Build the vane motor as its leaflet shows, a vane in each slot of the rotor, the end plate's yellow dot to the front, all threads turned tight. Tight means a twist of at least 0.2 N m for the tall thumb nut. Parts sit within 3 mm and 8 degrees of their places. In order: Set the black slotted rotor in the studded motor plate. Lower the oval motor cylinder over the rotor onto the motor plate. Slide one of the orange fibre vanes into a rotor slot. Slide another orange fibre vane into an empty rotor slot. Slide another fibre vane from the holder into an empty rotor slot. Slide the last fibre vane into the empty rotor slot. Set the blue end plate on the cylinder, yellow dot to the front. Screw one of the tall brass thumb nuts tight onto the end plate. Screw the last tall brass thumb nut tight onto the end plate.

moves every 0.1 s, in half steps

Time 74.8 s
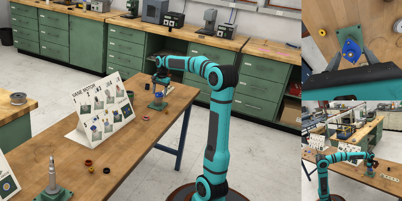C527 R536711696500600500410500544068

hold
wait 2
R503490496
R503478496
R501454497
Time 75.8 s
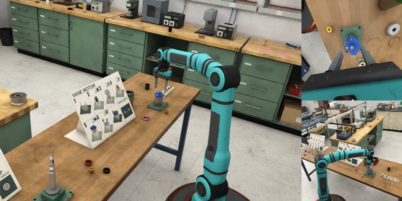C527 R536699695500600500406500533046

R519486465500424500500
R523498458500406500500
R526500454500398500500
R524502452502396500500
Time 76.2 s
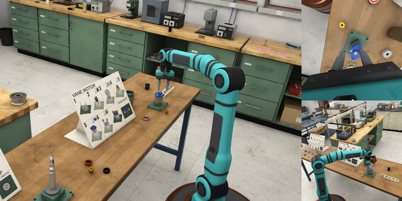C527 R540698688500600500403500475044

R524502453502394500500
R525502454500394500500
R525500455500394500500
R525502453500394500500
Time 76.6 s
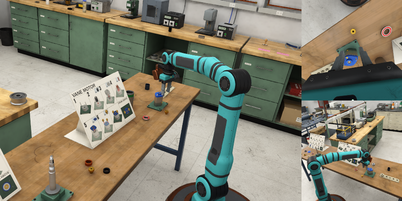C527 R544699679500600500440500420044

R526502453500396500500
R524502455500402500500
R521504461500412500500
R516514472500436500500
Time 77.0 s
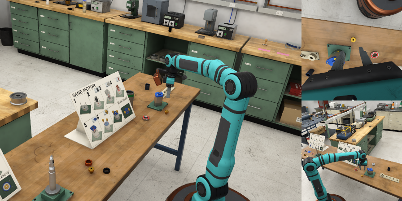C527 R548700672500600501496501400044

R510530481498460500500
R504552490498482500500
R502568496
R502578498
